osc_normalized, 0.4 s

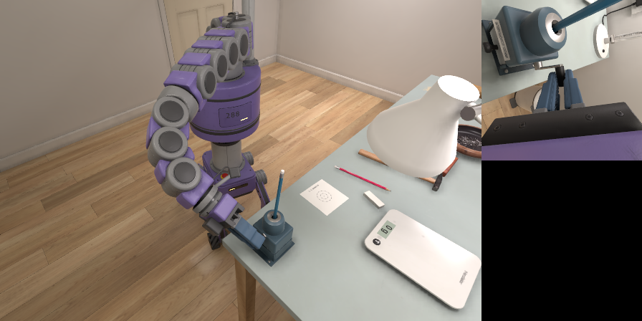R 764 -196 104, 59 55 -59, 58 21 78, 14. Camera 1050 -339 619, -70 28 -66, 39 92 -2

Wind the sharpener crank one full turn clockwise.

[0.140, 0.047, -0.135, 0.000, 0.000, 0.000, 0.78]
